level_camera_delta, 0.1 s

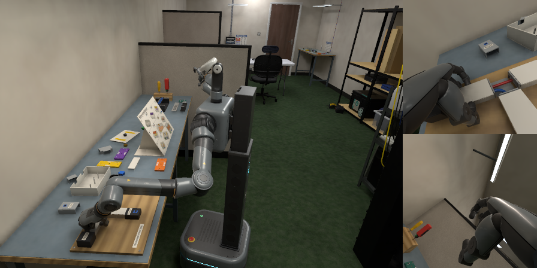R -24 433 2059, -27 48 84, -39 -85 36, 31, tips 17 14 108, 27 79 110, 6 44 75, -13 40 67. L -417 785 779, -1 97 26, 100 -1 10, 20, tips 18 -21 106, 26 -71 108, 6 -45 63, -14 -43 56. Base. Camera 1626, 1 42 91, 100 -2 0

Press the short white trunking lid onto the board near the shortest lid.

R501502501t500500500i500500500m500500500r500500500 L500519499501500499485t502477493i498521491m500500500r500500500 B500500500
